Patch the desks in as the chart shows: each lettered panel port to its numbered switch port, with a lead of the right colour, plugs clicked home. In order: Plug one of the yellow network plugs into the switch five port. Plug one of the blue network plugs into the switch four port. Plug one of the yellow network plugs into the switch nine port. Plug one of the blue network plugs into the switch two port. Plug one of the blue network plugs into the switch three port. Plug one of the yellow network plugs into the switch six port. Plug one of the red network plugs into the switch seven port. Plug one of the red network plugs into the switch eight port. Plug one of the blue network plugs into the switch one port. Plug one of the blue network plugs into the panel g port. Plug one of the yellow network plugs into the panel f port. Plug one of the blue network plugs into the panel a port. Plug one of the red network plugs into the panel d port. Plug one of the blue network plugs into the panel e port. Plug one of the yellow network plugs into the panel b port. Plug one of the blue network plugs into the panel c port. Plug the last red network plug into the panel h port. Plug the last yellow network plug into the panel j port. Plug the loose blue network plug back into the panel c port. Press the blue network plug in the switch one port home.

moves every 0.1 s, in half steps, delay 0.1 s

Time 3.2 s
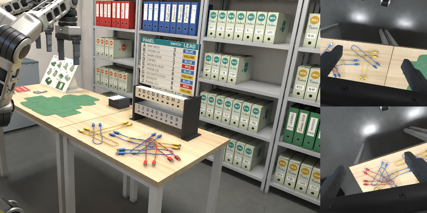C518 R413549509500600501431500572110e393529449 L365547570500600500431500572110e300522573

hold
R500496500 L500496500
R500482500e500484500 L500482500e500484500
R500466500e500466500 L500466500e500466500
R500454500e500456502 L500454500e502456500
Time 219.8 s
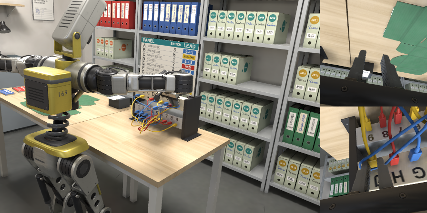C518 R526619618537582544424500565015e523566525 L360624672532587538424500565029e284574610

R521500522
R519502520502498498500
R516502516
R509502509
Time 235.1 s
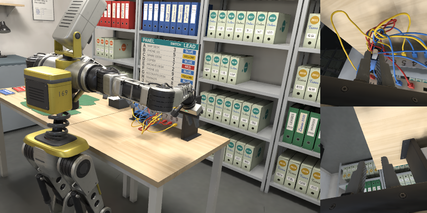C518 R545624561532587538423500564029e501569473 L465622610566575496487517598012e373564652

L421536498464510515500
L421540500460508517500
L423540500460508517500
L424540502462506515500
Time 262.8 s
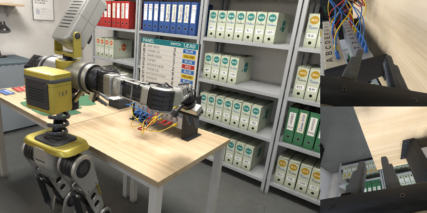C518 R545624561532587538423500564029e501569473 L420636671584543466472587541040e323605639

L500500500
hold
hold
hold
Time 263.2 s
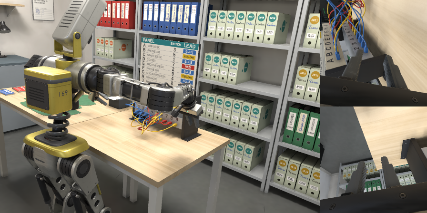C518 R545624561532587538423500564029e501569473 L420636671583543465472587541040e323604640

hold
hold
hold
hold
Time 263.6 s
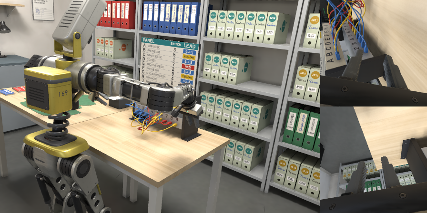C518 R545624561532587538423500564029e501569473 L420636671583543465472587541040e323604640

done
